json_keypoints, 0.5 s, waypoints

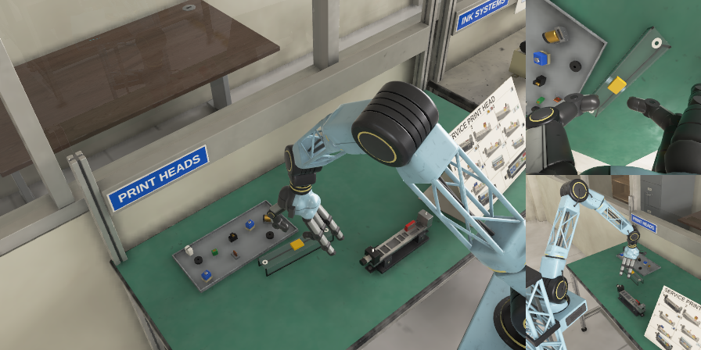R 698 -42 91, 7 11 -99, -98 -20 -9, 43, tips 0 -34 158, 30 125 157, 0 32 160, -30 119 162. Base. Camera 107 789 1279, 47 -56 -68, -81 -57 -8
{"arm": {"points": [689.7, -54.6, 210.2, 728.7, -35.6, 94.0, 667.6, -48.1, 88.3], "thumb": [0.0, -33.8, 157.5], "index": [30.3, 124.7, 156.8], "middle": [0.0, 32.2, 160.3], "ring": [-30.3, 118.8, 162.1]}, "base": [0.0, 0.0, 0.000]}

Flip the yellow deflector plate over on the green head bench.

{"arm": {"points": [716.5, -62.2, 208.6, 722.0, -23.7, 90.7, 682.0, -72.4, 89.8], "thumb": [0.0, -34.1, 157.6], "index": [30.3, 124.8, 156.7], "middle": [0.0, 32.3, 160.2], "ring": [-30.3, 124.3, 156.6]}, "base": [0.1, 0.0, 0.000]}
